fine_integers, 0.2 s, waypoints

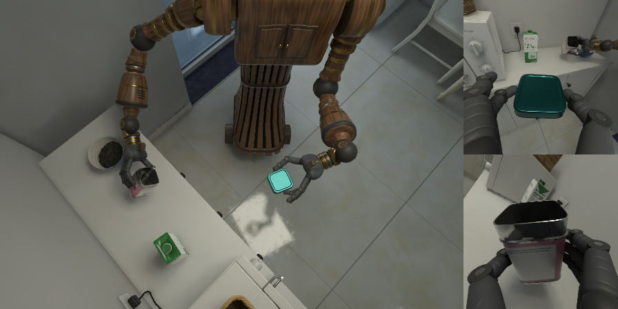R 559 -525 121, 96 25 -13, 27 -72 64, 68, tips 0 -49 145, 23 36 147, 0 37 147, -23 37 147. L 568 12 215, 34 -87 -35, -93 -37 0, 74, tips 0 46 145, 23 -77 145, 0 -46 146, -23 -77 145. Camera 828 -160 1249, -32 -1 -95, -1 100 0
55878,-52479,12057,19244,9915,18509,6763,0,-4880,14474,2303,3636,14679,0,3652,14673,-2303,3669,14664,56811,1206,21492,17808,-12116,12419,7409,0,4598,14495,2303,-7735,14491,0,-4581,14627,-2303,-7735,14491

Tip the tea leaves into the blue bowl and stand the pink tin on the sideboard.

56247,-50801,11242,20769,8903,19287,5244,0,-2006,14097,2303,2090,14399,0,2105,14399,-2303,2125,14388,56752,1267,21530,17806,-12115,12431,5945,0,185,13112,2303,-7745,14483,0,1738,11839,-2303,-7745,14483
